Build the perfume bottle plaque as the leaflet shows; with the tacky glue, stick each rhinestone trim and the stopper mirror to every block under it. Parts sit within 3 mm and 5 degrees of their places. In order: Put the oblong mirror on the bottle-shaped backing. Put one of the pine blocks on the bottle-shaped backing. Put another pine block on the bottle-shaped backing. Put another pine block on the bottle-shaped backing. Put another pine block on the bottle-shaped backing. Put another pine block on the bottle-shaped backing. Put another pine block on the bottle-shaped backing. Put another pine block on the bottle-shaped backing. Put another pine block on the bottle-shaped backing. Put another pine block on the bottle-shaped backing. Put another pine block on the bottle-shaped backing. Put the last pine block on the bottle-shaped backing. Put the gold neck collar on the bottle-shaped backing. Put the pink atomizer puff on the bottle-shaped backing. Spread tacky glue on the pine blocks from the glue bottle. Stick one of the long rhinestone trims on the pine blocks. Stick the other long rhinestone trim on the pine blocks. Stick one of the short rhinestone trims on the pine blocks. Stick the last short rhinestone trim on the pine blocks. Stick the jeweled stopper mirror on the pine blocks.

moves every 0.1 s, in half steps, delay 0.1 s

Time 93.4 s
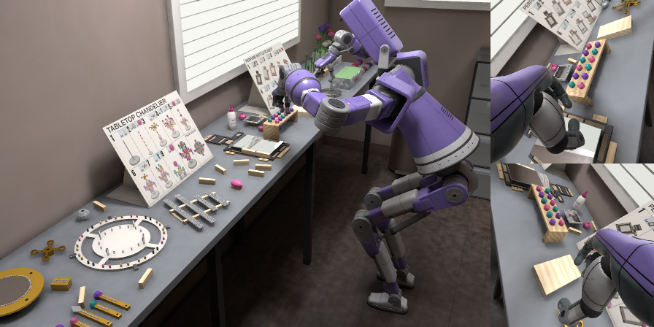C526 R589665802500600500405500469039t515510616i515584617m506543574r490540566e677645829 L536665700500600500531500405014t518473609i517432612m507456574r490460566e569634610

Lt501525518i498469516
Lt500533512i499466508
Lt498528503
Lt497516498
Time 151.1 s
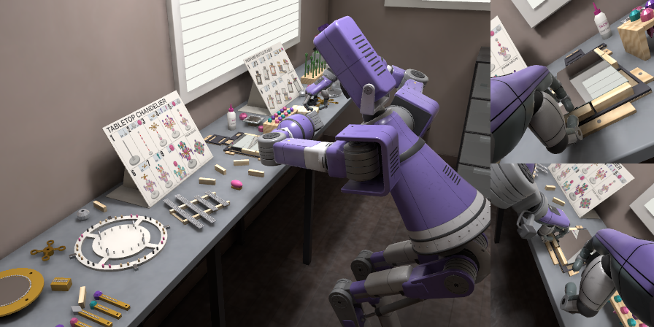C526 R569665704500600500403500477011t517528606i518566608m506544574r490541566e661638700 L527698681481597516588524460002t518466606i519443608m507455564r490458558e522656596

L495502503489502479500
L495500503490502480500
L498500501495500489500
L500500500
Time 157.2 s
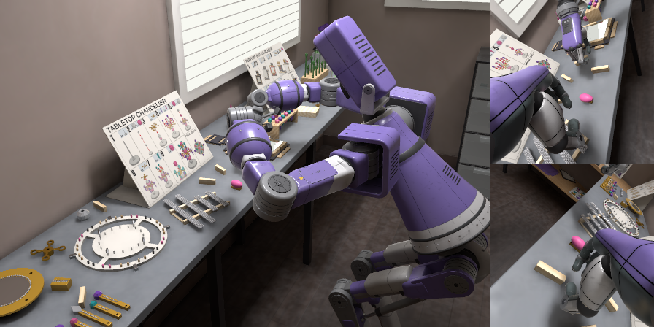C526 R503689646500600500462500407011t517528606i518566608m506544574r490541566e581640687 L495665588500600500522500403011t517471606i518435608m507456574r490460566e519642497

R518540468500498500500
R515536474
R509532485
R504526495e497506499
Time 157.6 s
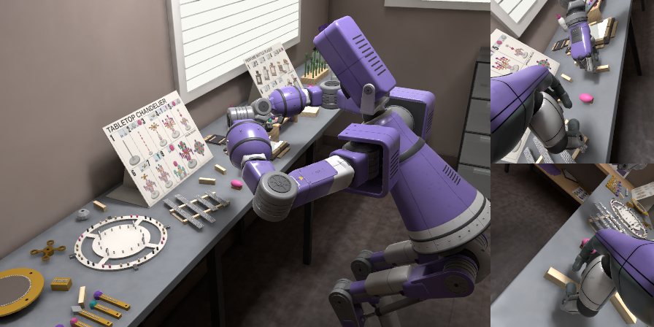C526 R507697639500600500463500407011t517528606i518566608m506544574r490541566e581644688 L495665588500600500522500403011t517471606i518435608m507456574r490460566e519642497

R500516500
hold
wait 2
Rt500505500i500495500
hold
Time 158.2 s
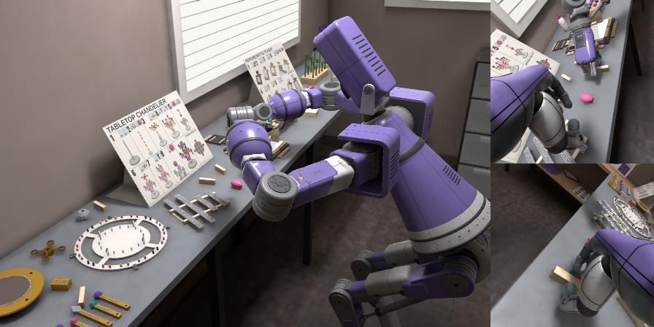C526 R507700639500600500463500407011t517529606i518565608m506544574r490541566e581644688 L495665588500600500522500403011t517471606i518435608m507456574r490460566e519642497

Ri500495500
Rt500502500i500494500
Ri501495500
Rt500502500i501494500
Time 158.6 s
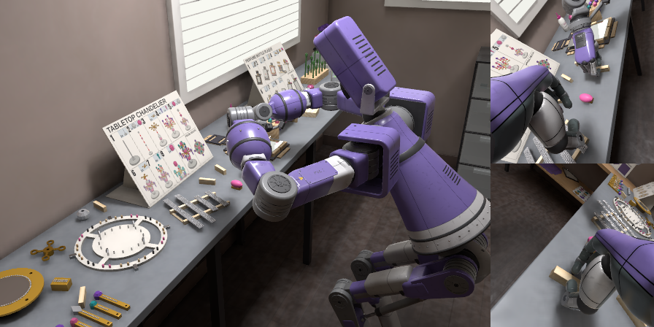C526 R507700639500600500463500407002t517534607i518558608m506544574r490541566e581644688 L495665588500600500522500403011t517471606i518435608m507456574r490460566e519642497

Rt500500499i500499499
Rt500501498i500498498m500500499
Rt501503497i501496497m500500497r500500497
Rt501503498
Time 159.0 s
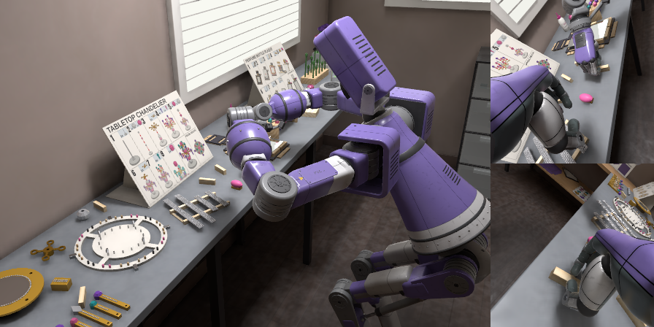C526 R507700639500600500463500407002t517533606i519557608m506544573r490541565e581644688 L495665588500600500522500403011t517471606i518435608m507456574r490460566e519642497

Rt501503499m500500497r500500497
Rt500503499m500500497r500500497
Rm500500497
Rm500500497r500500497
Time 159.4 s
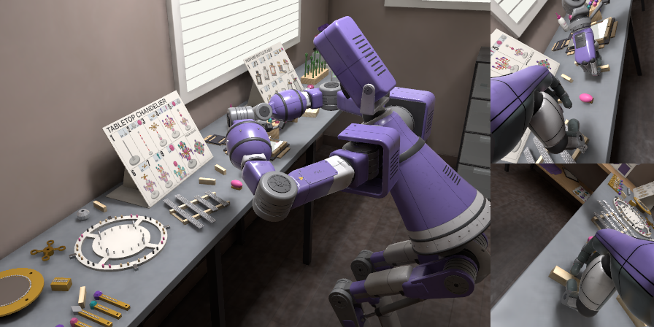C526 R507700639500600500463500407002t518534607i519557608m506544569r490541561e581644688 L495665588500600500522500403011t517471606i518435608m507456574r490460566e519642497

hold
R500496500m500500497r500501498
R500486500
R501472502500506500500
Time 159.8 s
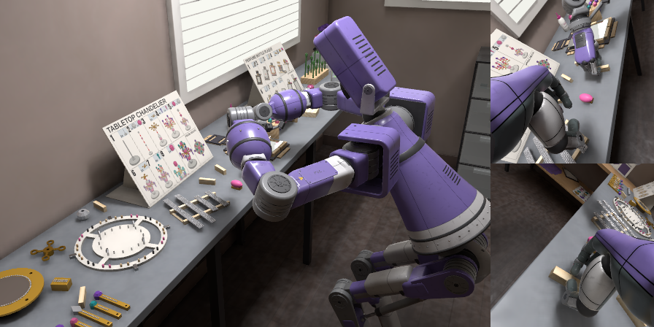C526 R507699639500600500463500407002t518534607i519557608m506544566r490541559e581644688 L495665588500600500522500403011t517471606i518435608m507456574r490460566e519642497

R503460508500518500500m500501499r500501499
R505454516500532500500
R508454521500548500500
R511458529500558500500e546446525
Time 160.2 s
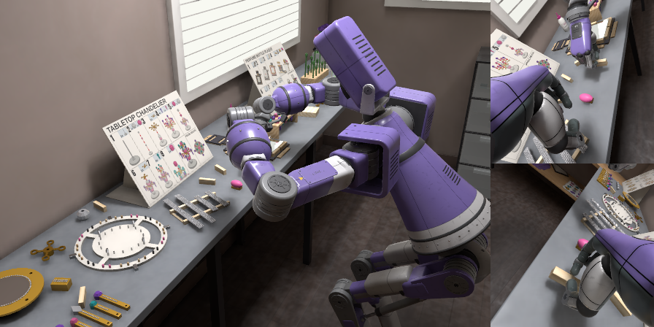C526 R508691642500600500447500415002t518534607i519557608m506545565r490542558e587637692 L495665588500600500522500403011t517471606i518435608m507456574r490460566e519642497

R512464535500562500500e549438521
R514476541500564500500
R517488546499562498500
R519494549499562498500
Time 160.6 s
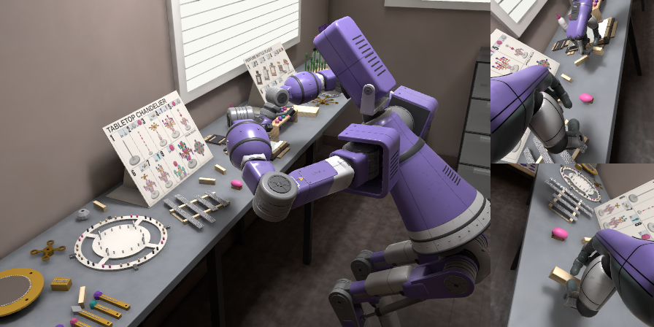C526 R511684651500600500412500453002t518534607i519557608m506545565r490542558e597625696 L495665588500600500522500403011t517471606i518435608m507456574r490460566e519642497

R519498552500562500500
R518500550500562500500e531470504
R518500550500562500500e525476503
R520500554500564500500e519502507
